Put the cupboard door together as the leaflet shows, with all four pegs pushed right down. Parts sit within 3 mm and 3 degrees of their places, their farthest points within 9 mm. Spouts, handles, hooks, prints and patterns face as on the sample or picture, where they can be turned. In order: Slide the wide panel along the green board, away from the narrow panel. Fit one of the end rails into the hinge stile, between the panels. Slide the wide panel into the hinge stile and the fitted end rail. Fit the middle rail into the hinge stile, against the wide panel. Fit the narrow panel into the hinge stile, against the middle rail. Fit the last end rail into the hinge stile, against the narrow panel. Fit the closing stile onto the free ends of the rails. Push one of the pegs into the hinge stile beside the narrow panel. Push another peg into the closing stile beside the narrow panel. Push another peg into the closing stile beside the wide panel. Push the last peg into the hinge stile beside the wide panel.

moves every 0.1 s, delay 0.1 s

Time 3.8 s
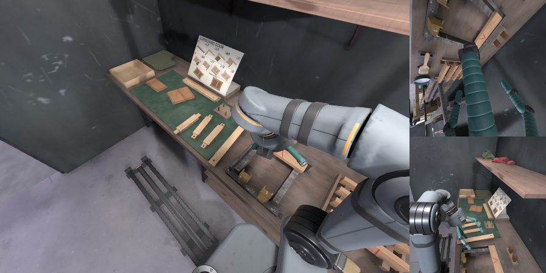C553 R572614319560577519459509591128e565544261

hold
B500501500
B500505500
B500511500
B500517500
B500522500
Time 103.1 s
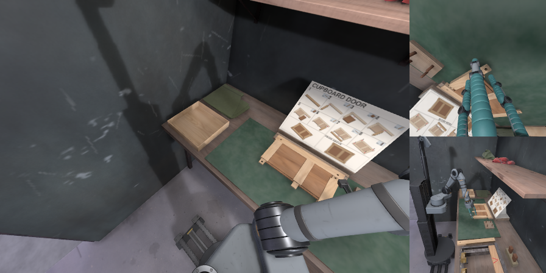C553 R637677282525594522436533430059e590556263

R501502500496499504500e506501506
R503503498492499508500e510503509
R504505497489499510507
R505506494487499512500
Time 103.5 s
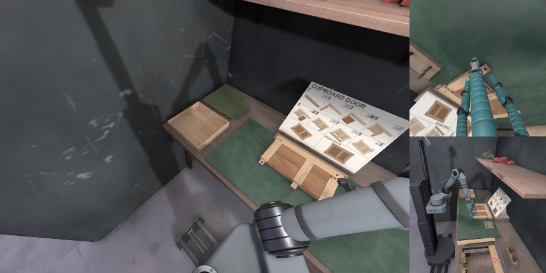C553 R637678282519597517436525428064e592557265

R506506493487499512507
R504505493487499512500
R503507495489499509500
R503513497494499505500
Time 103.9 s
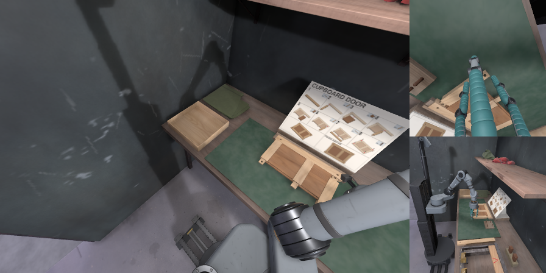C553 R639681279499600496435496424074e607561273

R501517498498499502500
R499516499
R499513500499500500500
R499511499498500501500
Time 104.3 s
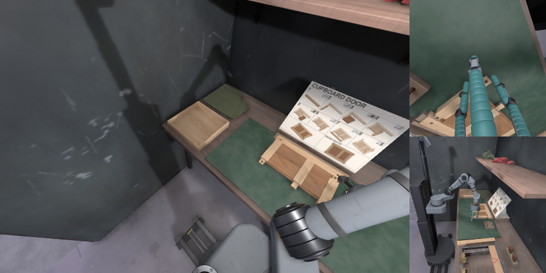C553 R639688279495600492436491424074e612566275

R499510499498500502500
R497512497497501503500
R496513497496503504491
R496513498496505504500
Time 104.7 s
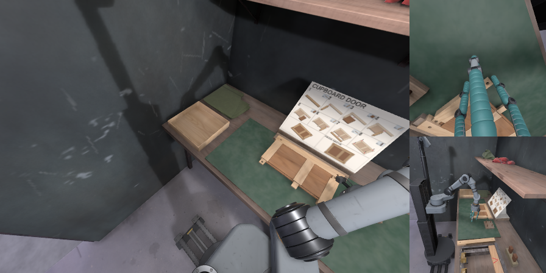C553 R641689279495600491436490424075e613567276

R495513498495506505485
R496513498495507505500
R497514499495507506487
R496513498495507506500
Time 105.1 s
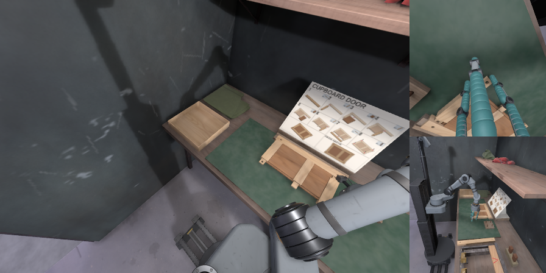C553 R641689280495600492431491428062e613567276

R495514498494508506490
R495514497494508506500
R495514497494508506490
R495514497495508506500
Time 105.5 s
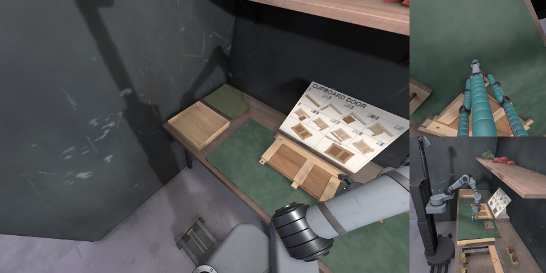C553 R641688282494599492427490433053e614567277

R495514496495509506491
R495514496494510507500
R494514496494510507491
R495514496495511506500
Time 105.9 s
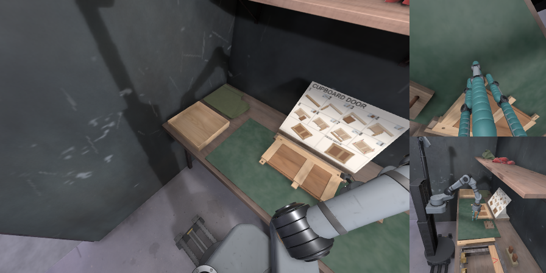C553 R641688283491599491421488440045e614568278

R495514496495512507490
R497514497495511507500
R498515498495509506500
hold
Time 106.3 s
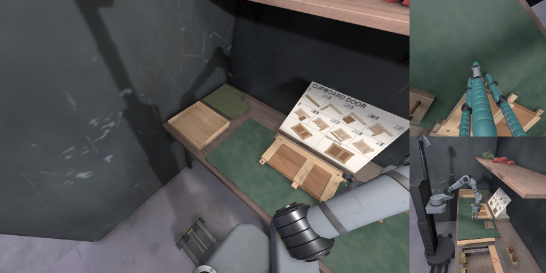C553 R640688283489599492416487447040e615569278

hold
R499515498496506506505
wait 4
R500513498496505505500
R500511498497503504509
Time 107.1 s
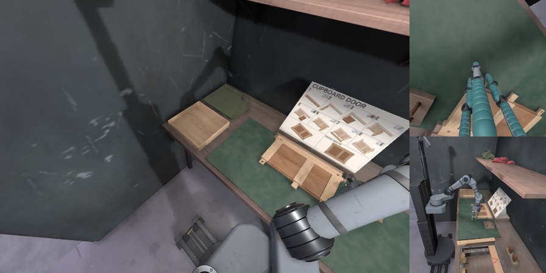C553 R641688283489599491416486448040e615569278

R501507498498501503510
R502503498499497502500
R502496498499495501500
R501487497499495500500
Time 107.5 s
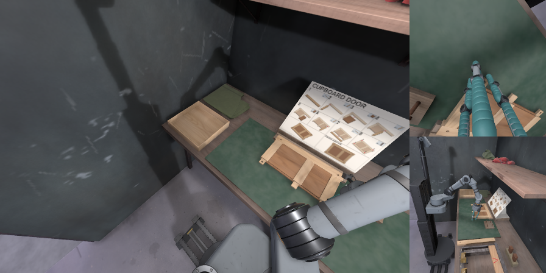C553 R640688282489599491418486444049e613568277

R502478496500494500500
R505475493501492501500
R513478485503487502500
R522484477505481503503
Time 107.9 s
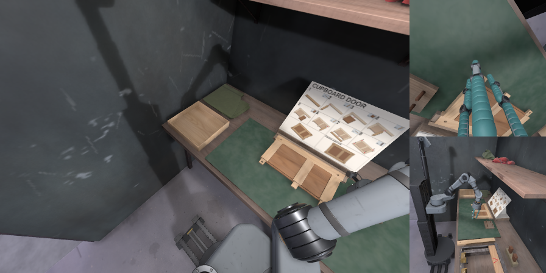C553 R642679280491599490426487434050e611562272

R528490470507475504500
R530493467508472503506
R531495466508471503500
R531496466508471502504
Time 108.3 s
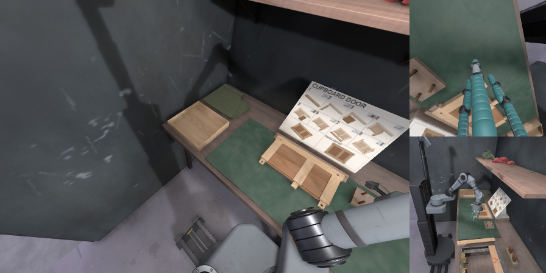C553 R654674266489599497456492410057e621561260

R532498466509471501500
R532498466509470501505
R531500466509470500500
R531501466509471499505
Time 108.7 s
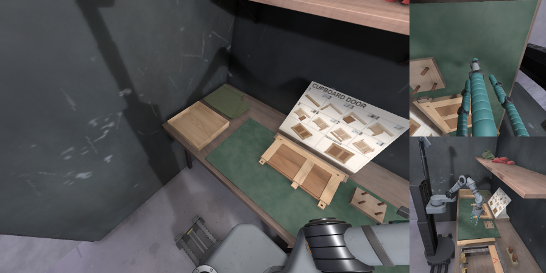C553 R668673251486599504500504400065e633564247

R531503466509471499500
R532505466509470498505
R532508467509471498500
R530509468509473498504
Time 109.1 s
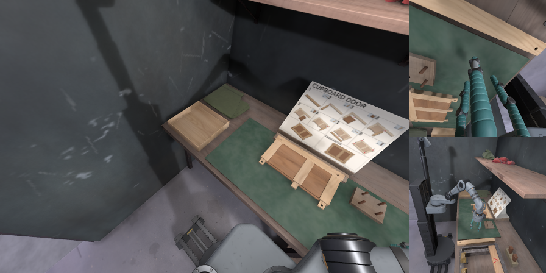C553 R681674236484598510543516411073e645572232

R528509470509474497500
R525508473508477496500
R518507480506483497500
R511505488504490498500
